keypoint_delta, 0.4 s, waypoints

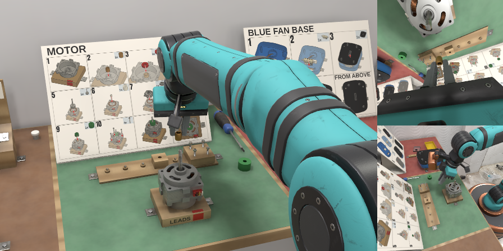R -13 499 876, -4 92 39, -99 0 -11, 15. Camera 655, 1 49 87, 100 -2 0

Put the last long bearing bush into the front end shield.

R515468425467500496498500492
